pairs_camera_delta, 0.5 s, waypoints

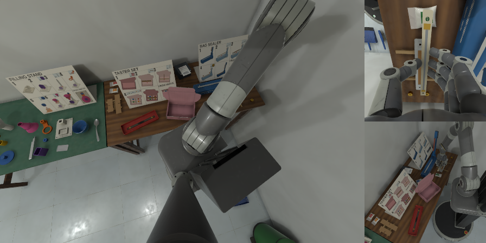R 341 -214 959, 0 36 93, -27 -90 35, 13, tips 0 -20 175, 30 17 178, 0 17 178, -30 17 178. Camera 913, 0 -36 -93

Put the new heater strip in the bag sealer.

position x=-89 y=-78 z=+15 rotation rx=-0.1 ry=-0.4 rz=+0.2 grip=-13 thumb thumb_x=+0 thumb_y=+10 thumb_z=-3 index index_x=+0 index_y=-6 index_z=-2 middle middle_x=+0 middle_y=-6 middle_z=-2 ring ring_x=+0 ring_y=-4 ring_z=-1
